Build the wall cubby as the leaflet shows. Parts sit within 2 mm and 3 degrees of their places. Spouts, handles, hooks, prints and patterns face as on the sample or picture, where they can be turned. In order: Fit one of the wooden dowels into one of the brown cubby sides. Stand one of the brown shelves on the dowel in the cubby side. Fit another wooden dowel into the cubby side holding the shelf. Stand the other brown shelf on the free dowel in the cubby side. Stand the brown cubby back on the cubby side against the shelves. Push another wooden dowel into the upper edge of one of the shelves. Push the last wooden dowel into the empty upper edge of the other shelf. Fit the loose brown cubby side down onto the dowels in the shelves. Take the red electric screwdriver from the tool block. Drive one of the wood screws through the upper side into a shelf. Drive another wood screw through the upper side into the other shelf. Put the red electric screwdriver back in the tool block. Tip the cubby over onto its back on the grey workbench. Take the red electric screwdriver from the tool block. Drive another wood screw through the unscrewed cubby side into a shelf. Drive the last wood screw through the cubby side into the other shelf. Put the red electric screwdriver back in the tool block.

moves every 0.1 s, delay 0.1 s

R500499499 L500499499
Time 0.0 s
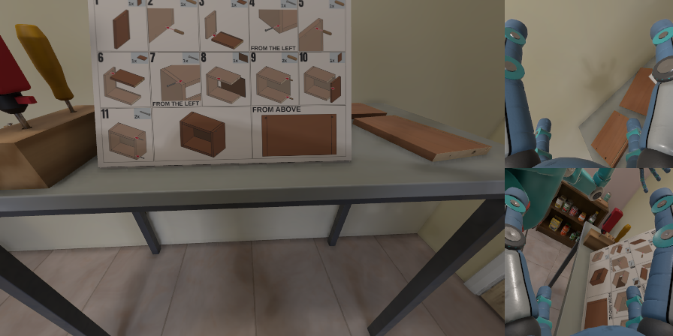C532 R542471286401507489491524597126t500427623i572500623m500572623r428500623e619513242 L413438328531516594595486471126t500573623i573500623m500427623r427500623e363493280 E517532

R500497499 L500497499
R500493499e499495500 L500493499e499495498
R499487499e498489500 L499487499e499489497
R499483499e498484499 L499482498e499484496
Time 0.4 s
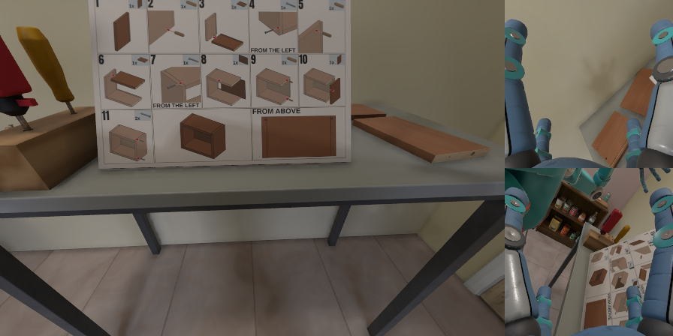C532 R542471285401507489491524597126t500427623i572500623m500572623r428500623e619514242 L413438328531516594595486471126t500573623i573500623m500427623r427500623e363494279 E517532

R500479499e498481499 L500479499e499480496
R500474499e498478500 L500475499e498476497
R500472499e499476502 L500472499e498473498
R500475499e499478501 L500475499e498476498
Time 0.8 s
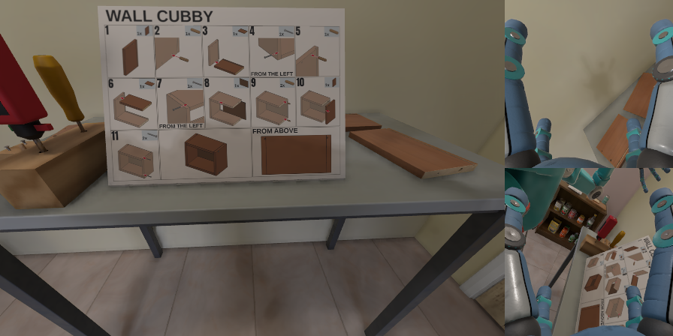C532 R542470285401507489491524597126t500427623i572500623m500572623r428500623e618513242 L413437328531516594595486471126t500573623i573500623m500427623r427500623e362491278 E517532

R500478500e499480500 L500478499e499480498
R500480500e498481499 L500480500e500482498
R499480499e498480499 L500479500e500481498
R500479499e499480499 L500478499e499480498
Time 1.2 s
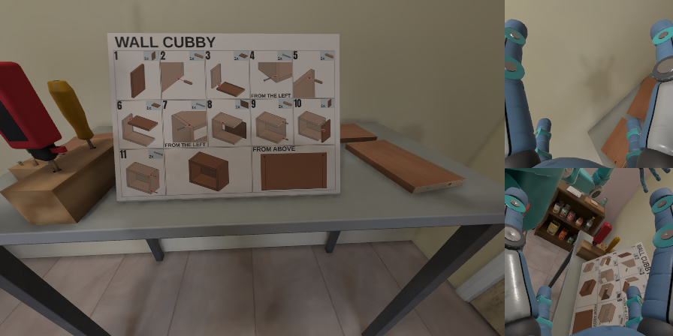C532 R542470286401507489491524597126t500427623i572500623m500572623r428500623e617514242 L413437329531516594595486471126t500573623i573500623m500427623r427500623e362493277 E517532

R500479499e499480499 L500479499e499481498
R500478500e499480499 L499479499e499481498
R500478500e499479500 L499478499e499480498
R499478499e499479500 L500477500e499479498
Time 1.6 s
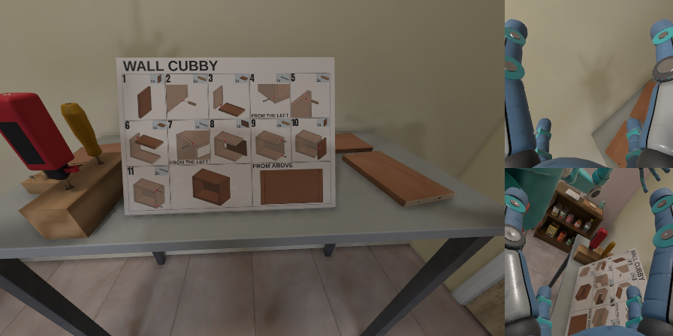C532 R542470286401507489491524597126t500427623i572500623m500572623r428500623e617514242 L413437329531516594595486471126t500573623i573500623m500427623r427500623e361492277 E517532

R499478499e499480500 L500478500e500480499
R500479499e499480500 L500479499e500481499
R500479500e499481499 L500480499e500481499
R500479499e499480499 L500479499e499480498
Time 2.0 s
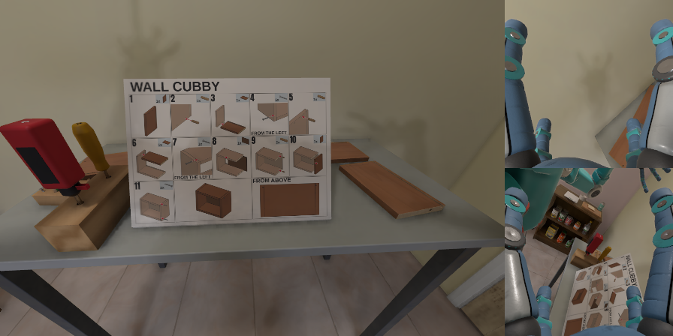C532 R542470286401507489491524597126t500427623i572500623m500572623r428500623e617513242 L413437329531516594595486471126t500573623i573500623m500427623r427500623e361491276 E517532

R500478499e499480499 L500478499e499479498
R500478499e499479500 L500477499e499479499
R500478500e499480500 L500478500e500480499
R500481500e499482499 L500481500e500483498
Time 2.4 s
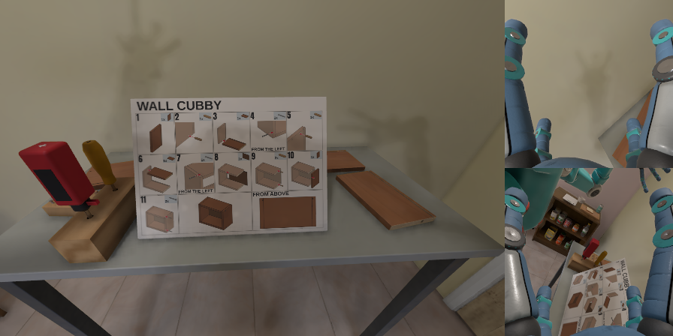C532 R542470286401507489491524597126t500427623i572500623m500572623r428500623e616514242 L413437329531516594595486471126t500573623i573500623m500427623r427500623e361491276 E517532

R500486499e499485497 L499486499e501488498
R500492499e499492498 L499492499e501494498
hold
hold
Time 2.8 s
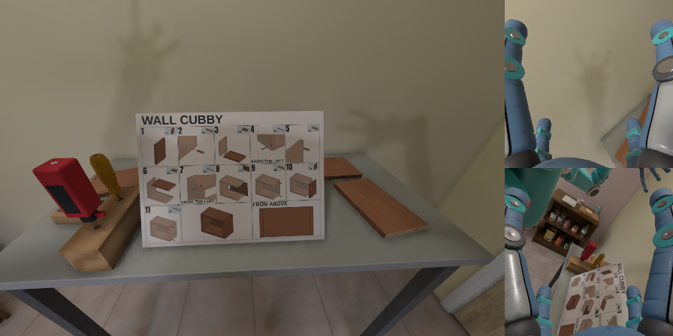C532 R542472286401507489491524597126t500427623i572500623m500572623r428500623e616515241 L413439329531516594595486471126t500573623i573500623m500427623r427500623e361493275 E517532

hold
hold
hold
L500498499
L502498499500501499500
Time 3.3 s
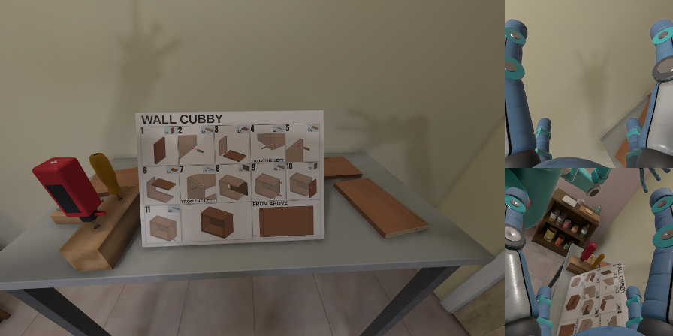C532 R542472286401507489491524597126t500427623i572500623m500572623r428500623e616515241 L413439329531516594595486471126t500573623i573500623m500427623r427500623e361493275 E517532

L506498500500503498500
L510498500499505497500e499498499
L514498500498507496500e498497498
L519498499497509494500e499497500
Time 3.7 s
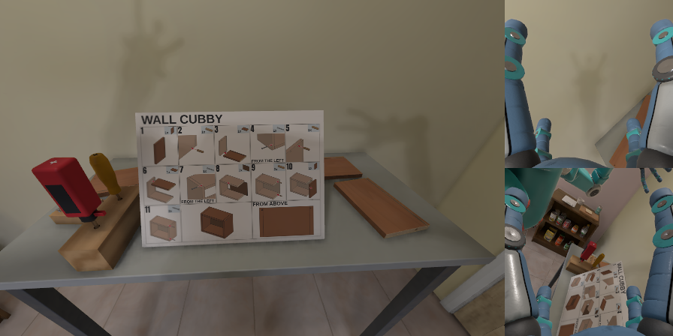C532 R542472286401507489491524597126t500427623i572500623m500572623r428500623e616515241 L418439329538516591592481465126t500573623i573500623m500427623r427500623e361492275 E517532

L523498498497511491500e501497501
L527498498495513489500e500497501
L530497497494515488500e499495500
L532496494492516486500e499495501
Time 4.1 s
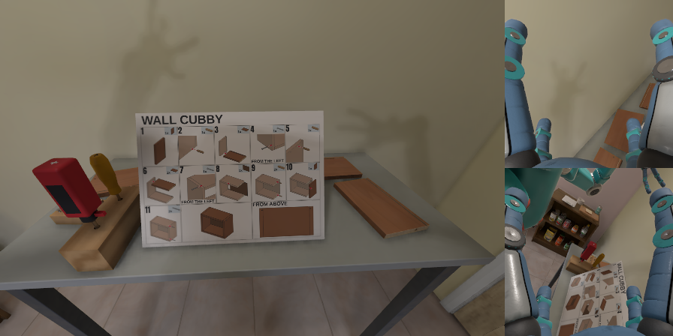C532 R542472286401507489491524597126t500427623i572500623m500572623r428500623e616515241 L431438328560515579577462449126t500573623i573500623m500427623r427500623e361491275 E517532

L532495492490517483500e499495500
L533493491488519480500e499496500
L532492490485519478500e500496501
L529489490482519476500e500494501
